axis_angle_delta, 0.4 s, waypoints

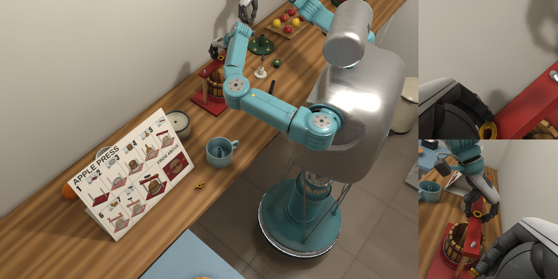R 533 -283 304, -26 10 -96, 53 85 -5, 3, tips 13 36 124, 21 51 123, 4 58 125. L 573 -83 216, 1 0 -100, -98 18 -1, 30, tips 14 -23 124, 20 -67 125, 4 -68 125. Base. Camera 17 974 1221, 31 -52 -80, -87 -49 -2

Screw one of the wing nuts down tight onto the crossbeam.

right position: 1.5 7.2 -1.4; rotation: -0.85 0.44 -0.29 10.1; gripper: 0.0; thumb: 0.4 1.4 -0.5; index: -0.1 -0.6 -0.3; middle: 0.0 -0.5 -0.2
left position: 0.0 0.0 0.0; gripper: 1.5; thumb: 0.4 -3.2 -1.1; index: 0.0 2.1 -0.7; middle: 0.0 1.2 -0.4
base: 0.0 0.0 0.0
